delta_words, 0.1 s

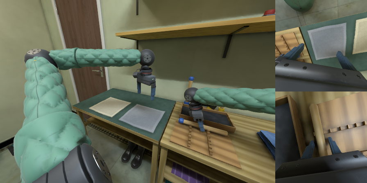R 388 421 486, 36 91 -20, -48 0 -88, 47. L 46 238 552, 0 100 0, -60 0 80, 110. Base. Camera 452, 0 37 93, 100 0 0

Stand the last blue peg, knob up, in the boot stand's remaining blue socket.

R right 2 down 4 near 1 tipaway 0 L right 0 tipaway 0 B500500500
